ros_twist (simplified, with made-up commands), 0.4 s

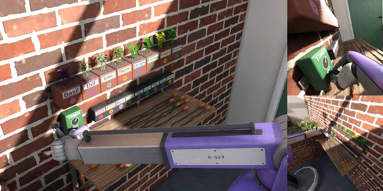R 840 181 89, 81 -25 -53, -24 -97 9, 0, tips 13 38 120, 17 64 122, 6 33 79, -9 30 73, -18 31 65. Base. Camera -41 696 878, 58 -62 -53, -73 -68 0

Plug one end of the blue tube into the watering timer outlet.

twist: {linear: {x: -0.020, y: 0.006, z: 0.022}, angular: {x: 0.00, y: 0.02, z: 0.00}}
gripper: {position: 0.010}
thumb: {thumb_x: 0.002, thumb_y: -0.008, thumb_z: 0.001}
index: {index_x: -0.001, index_y: 0.004, index_z: 0.001}
middle: {middle_x: 0.001, middle_y: 0.005, middle_z: 0.006}
ring: {ring_x: 0.001, ring_y: 0.004, ring_z: 0.009}
little: {little_x: -0.001, little_y: 0.002, little_z: 0.003}
cmd_vel: {linear: {x: -0.001, y: 0.000}, angular: {z: 0.000}}
